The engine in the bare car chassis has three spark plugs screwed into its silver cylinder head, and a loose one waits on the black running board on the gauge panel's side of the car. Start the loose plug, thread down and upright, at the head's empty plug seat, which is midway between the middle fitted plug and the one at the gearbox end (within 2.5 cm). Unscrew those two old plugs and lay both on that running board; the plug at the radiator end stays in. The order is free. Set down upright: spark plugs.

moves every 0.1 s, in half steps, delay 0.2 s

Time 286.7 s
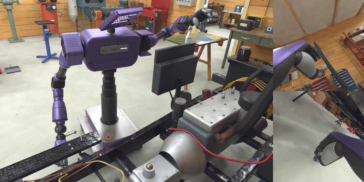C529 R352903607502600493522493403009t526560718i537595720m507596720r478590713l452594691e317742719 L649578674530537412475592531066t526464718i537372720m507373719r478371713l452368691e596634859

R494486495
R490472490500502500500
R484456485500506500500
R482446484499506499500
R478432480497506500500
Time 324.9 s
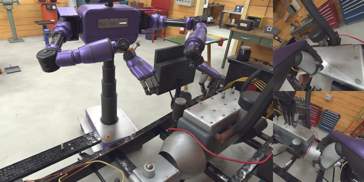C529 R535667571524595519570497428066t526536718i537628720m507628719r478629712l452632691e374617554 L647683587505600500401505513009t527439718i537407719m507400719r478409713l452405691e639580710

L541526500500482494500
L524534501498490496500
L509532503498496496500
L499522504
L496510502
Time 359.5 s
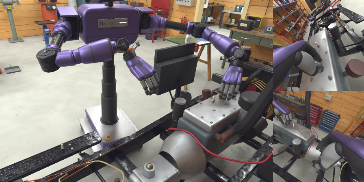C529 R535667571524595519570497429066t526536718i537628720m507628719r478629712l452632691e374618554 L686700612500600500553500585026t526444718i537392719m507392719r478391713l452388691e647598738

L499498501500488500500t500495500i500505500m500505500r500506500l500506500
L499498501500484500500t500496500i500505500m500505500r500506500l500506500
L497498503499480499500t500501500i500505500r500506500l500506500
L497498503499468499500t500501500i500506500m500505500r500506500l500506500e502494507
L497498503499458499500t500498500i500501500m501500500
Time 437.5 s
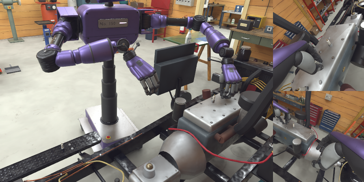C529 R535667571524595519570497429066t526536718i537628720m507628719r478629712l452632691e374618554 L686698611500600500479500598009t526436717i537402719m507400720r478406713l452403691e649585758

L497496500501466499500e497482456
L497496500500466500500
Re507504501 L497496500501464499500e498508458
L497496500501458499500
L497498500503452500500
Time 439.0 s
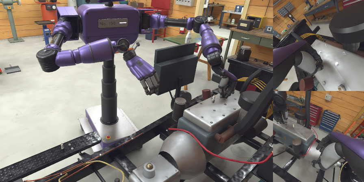C529 R535667571524595519570496428066t526536718i537628720m507628719r478629712l452632691e374617554 L687698610499600497407498464009t526437718i537403719m507400720r478407713l452403691e643583721

L500496503504430498500
L499496504504438498500
L497494506504446498500
L496492507503456500500
L495488509501468499500
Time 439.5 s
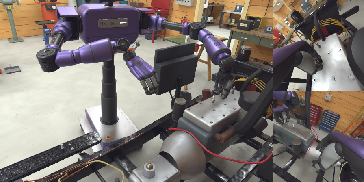C529 R535668571524595519570496428066t526536718i537628720m507628719r478629712l452632691e374617554 L688698610499600500456499410009t526436718i537403719m507399720r478407713l452403691e628592689

L495488509500482497500
hold
hold
hold
L496492507500506500500t502482494i499509496m500508497
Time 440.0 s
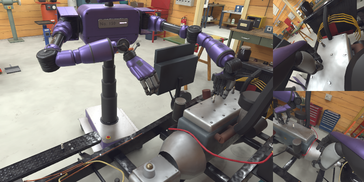C529 R535667571524595519570497429066t526536718i537628720m507628719r478629712l452632691e374617554 L688698610500600500472500404009t526436718i537403720m507399720r478407713l452403691e623596683

L496496507500514500500t501492498i500504499m500503499
L496496504500524500500t500501500i500499500m500499500e487504482
L497496503500534500500t499502500i500498500m501497500r500498500l500498500
L499498501500546503500t499503500i500497500m500496500r500496500l500496500
L496498502500556503500t499503500i500496500m500496500r500495500l500495500
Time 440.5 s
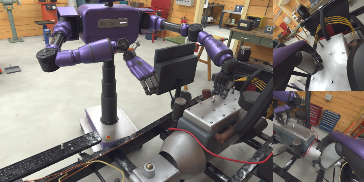C529 R535667571524595519570497429066t526536718i537628720m507628719r478629712l452632691e374617554 L688698610501600500459500409012t527438718i537401720m506399720r478407713l452403691e626593687

L496498502499564501500t499507500i500492500m500494500r500487500l500488500e526482546
L494498503499572501500l500489500
L494496503500582503500t500503500m500498499
L494498503499592504500t500499500r500497500e537486586
L495500506499600504500
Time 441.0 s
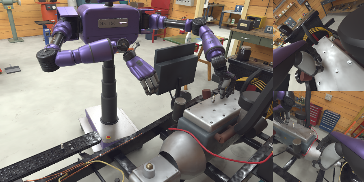C529 R535667571524595520570497429066t526536718i537628720m507628719r478629712l452632691e374617554 L688698610501600501414502449027t526445718i537393720m507391720r478393713l452389691e637584705

L495498506497602503500e532498609
L493498507496596504500e525504602
L493498507496586504500e517510587
L497494506494574503500e511514562
L497496506493562504500
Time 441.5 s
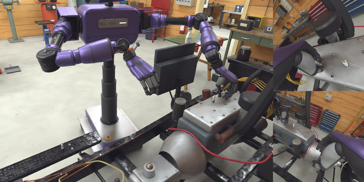C529 R535667571525595519570497429066t526536718i537628720m507628719r478629712l452632691e374617554 L686698610501600503411499546026t526444718i537392720m507392719r478391713l452388691e648579742

L497496506493554504500
L500496506493550502500e502510510
L500496506494544500500
L502494504496540502500
L500498506496538502500
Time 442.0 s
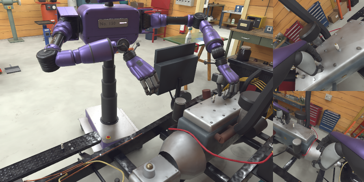C529 R535667571524595519570497429066t526536718i537628720m507628719r478629712l452632691e374617554 L686698611501600502448499585026t526444718i537392720m507392719r478391713l452388691e649581755

L502498504496534502500
L502498504496532502500
L502496504499532501500
L502498504499532501500
L500498503499534501500
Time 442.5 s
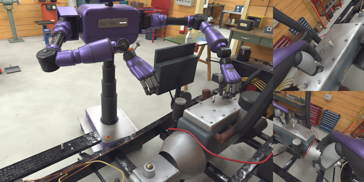C529 R535667571524595519570496428066t526536718i537628720m507628719r478629712l452632691e374617554 L686698611501600501481499598026t526444718i537392720m507392719r478391713l452388691e649585757

L499500504499538501500e498536446
L499498504499542501500
L499498504499544501500
L500498503500550503500
L500500503501552501500
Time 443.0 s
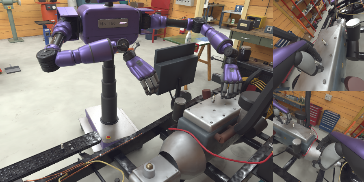C529 R535667571525595519570496428066t526536718i537628720m507628719r478629712l452632691e374617554 L686698612501600500516500599026t526444718i537392720m507392719r478391713l452388691e649591754

L499500501501542501500e485534390
L496502502501530501500
L497498503503514500500
hold
L497498503503498500500
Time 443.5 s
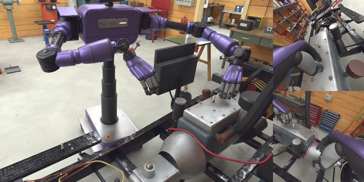C529 R535667571525595519570496428066t526536718i537628720m507628719r478629712l452632691e374617554 L686698612500600499553501585026t526444718i537392720m507392719r478391713l452388691e648598740

hold
L499498501500498500500t500494500i500506500m500505500r500504500l500504500
L497498503500494500500
L499498504500490500500t500494500i500506500m500505500r500504500l500504500
L500496503500484500500t500500499i500506500m500505500r500504500l500504500
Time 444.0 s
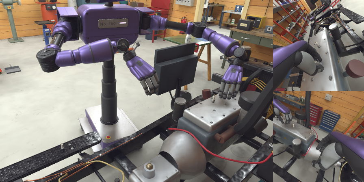C529 R535667571524595519570497429066t526536718i537628720m507628719r478629712l452632691e374617554 L686698612500600500551500586018t526440718i537397720m507396719r478394713l452391691e648598740

L499496501500480500500i500506500m500505500r500504500l500504500
L497496500499470499500t500501500i500506500m500501500r500504500l500504500e500492503
L497496503499458499500t500495499i499503499m500501499r500508500l500507500
L499496504499452499500t501486496i499505497m501503498
L499498504497454500500t502479493i499510495m501506497
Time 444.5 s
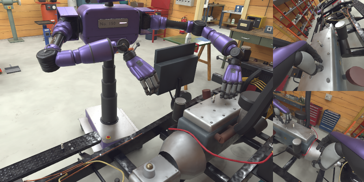C529 R535668571524595519570497429066t526536718i537628720m507628719r478629712l452632691e374617554 L686698611500600501532499595013t526440718i537403720m507399720r478399713l452397691e649595745

L499496501496456499500t502480494i499512495m501507497e501480501
L499494501496460499500m500507497
L499494501499464499500
L499496501500466500500
L499496501500466500500
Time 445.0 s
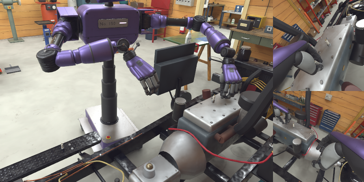C529 R535667571524595519570497429066t526536718i537628720m507628719r478629712l452632691e374617554 L686698611500600500486500599009t527436717i537403719m507399719r478406713l452402691e650586757

L499496501500468497500
L497496500501468499500
L499496501501466499500e499502460
L499496501501462499500
L499496501501458499500
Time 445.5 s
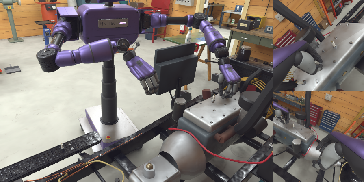C529 R535667571524595519570497429066t526536718i537628720m507628719r478629712l452632691e374617554 L686698611500600500458500591009t527436717i537403719m507399719r478406713l452402691e649581757

L500496500503454500500
L500496500503448500500
L500496500503440500500
L500496500503432500500e489500394
L501496499504422498500e481498368
